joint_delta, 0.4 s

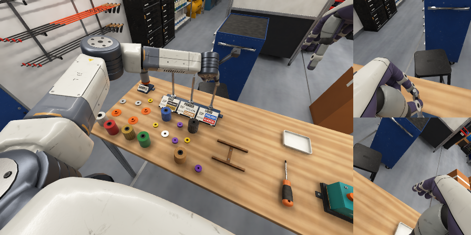R joints 100 32 -66 91 -113 98 -127, 611 -134 455, 0 0 -100, 100 0 0, 96, tips 15 -12 123, 21 106 124, 4 106 125, -13 107 122, -28 104 102. L joints 91 30 -101 88 47 -62 119, 708 99 221, 28 -39 -88, -81 -59 0, 1, tips 16 -34 124, 17 -55 126, 7 -45 63, -10 -43 56, -22 -42 51. Torso joints 817. Base. Head 25 51. Camera 119 33 643, 57 27 -78, 43 -90 0

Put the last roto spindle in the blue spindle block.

R498501499503499499502500 L491499494497489507509499t503485495i501515494m500500500r500500500l500500500 T502
